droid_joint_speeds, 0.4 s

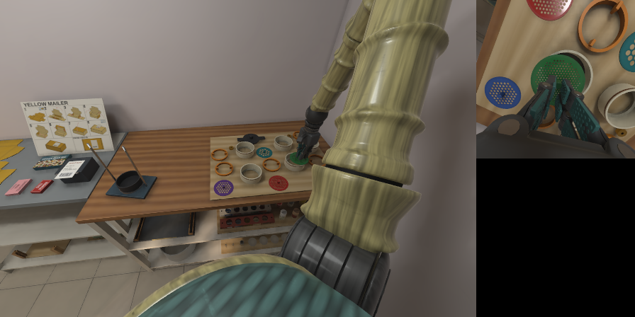R joints 162 37 -54 115 -10 -26 59, 354 -752 90, 0 1 -100, 93 -37 -1, 11. Torso joints 673. Base. Head -44 43. Camera 110 -64 677, 53 -50 -68, -69 -72 0

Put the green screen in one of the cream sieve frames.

[-0.06, 0.01, 0.06, -0.07, 0.00, -0.02, 0.03, 1.00, 0.000, 0.000, 0.000, 0.000, 0.00, 0.00]
